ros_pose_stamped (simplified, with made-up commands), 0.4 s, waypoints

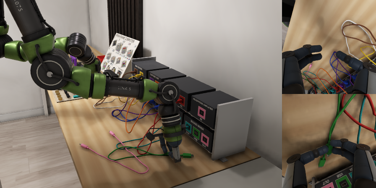R 527 -324 785, 14 29 -95, 10 95 31, 5, tips 0 -10 125, 12 11 130, -12 13 132. L 383 110 896, 2 -3 -100, 87 49 0, 32, tips 0 25 130, 12 -24 131, -12 -24 131. Base. Camera 114 -978 1305, 39 85 -36, 91 -42 0
right_pose: {position: {x: 0.5267, y: -0.3242, z: 0.7852}, orientation: {x: 0.058, y: 0.985, z: 0.153, w: 0.061}}
right_gripper: {position: 0.0052}
right_thumb: {thumb_x: 0.0000, thumb_y: -0.0101, thumb_z: 0.1252}
right_index: {index_x: 0.0115, index_y: 0.0113, index_z: 0.1303}
right_middle: {middle_x: -0.0115, middle_y: 0.0131, middle_z: 0.1318}
left_pose: {position: {x: 0.3827, y: 0.1103, z: 0.8959}, orientation: {x: 0.504, y: 0.864, z: -0.006, w: 0.014}}
left_gripper: {position: 0.0319}
left_thumb: {thumb_x: 0.0000, thumb_y: 0.0250, thumb_z: 0.1299}
left_index: {index_x: 0.0115, index_y: -0.0244, index_z: 0.1308}
left_middle: {middle_x: -0.0115, middle_y: -0.0236, middle_z: 0.1310}
base: {forward: 0.0000, left: 0.0000, turn_left: 0.000}

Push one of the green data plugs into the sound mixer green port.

right_pose: {position: {x: 0.5264, y: -0.3240, z: 0.7832}, orientation: {x: 0.057, y: 0.985, z: 0.154, w: 0.060}}
right_gripper: {position: 0.0156}
right_thumb: {thumb_x: 0.0000, thumb_y: -0.0158, thumb_z: 0.1261}
right_index: {index_x: 0.0115, index_y: 0.0167, index_z: 0.1300}
right_middle: {middle_x: -0.0115, middle_y: 0.0171, middle_z: 0.1319}
left_pose: {position: {x: 0.3829, y: 0.1104, z: 0.8959}, orientation: {x: 0.504, y: 0.864, z: -0.006, w: 0.014}}
left_gripper: {position: 0.0313}
left_thumb: {thumb_x: 0.0000, thumb_y: 0.0251, thumb_z: 0.1299}
left_index: {index_x: 0.0115, index_y: -0.0245, index_z: 0.1307}
left_middle: {middle_x: -0.0115, middle_y: -0.0238, middle_z: 0.1309}
base: {forward: 0.0009, left: 0.0000, turn_left: 0.001}
